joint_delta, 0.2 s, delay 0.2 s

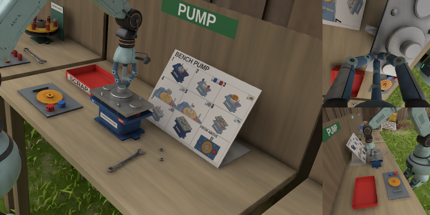R joints 2 26 94 -4 56 -169, 500 -32 147, -5 -7 -100, -98 17 4, 8, tips 0 -13 147, 12 5 147, -9 6 146. Torso joints 287. Base. Camera -324 -1022 758, 64 60 -48, 73 -68 12

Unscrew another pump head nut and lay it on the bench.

R499490492501517499492t500505499i493497498m504496499
